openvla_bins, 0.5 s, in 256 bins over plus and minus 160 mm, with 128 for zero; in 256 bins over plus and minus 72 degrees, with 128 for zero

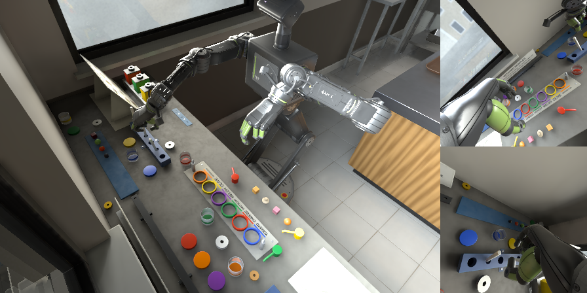R -307 -68 1129, 3 49 87, -99 14 -4, 14, tips 17 27 106, 17 68 108, 6 43 74, -10 40 66, -21 39 59. L 115 -37 878, 1 68 73, 83 -41 37, 58, tips 15 -11 124, 24 -83 125, 7 -83 125, -10 -40 66, -22 -39 60. Base. Camera 962, 1 -68 -73

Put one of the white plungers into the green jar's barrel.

128 135 129 128 115 104 38 128 128 128 128 128 128 128 128 128 128 128 128 128 128 128 128 128 128 128 128 128 153 128 128 128 128 128 128 128 128 128 128 128 128 128 128 128 128 128 128
